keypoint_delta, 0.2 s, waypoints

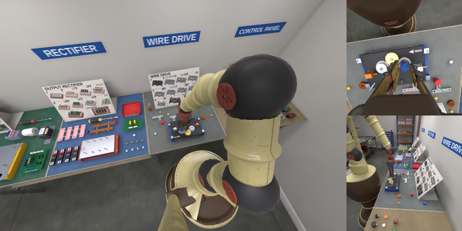R 67 778 353, 0 100 0, -99 0 -11, 32. Base. Camera 1730, 0 86 51, 100 0 0

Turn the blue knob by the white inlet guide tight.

R500500500485500498515500501 B500500500
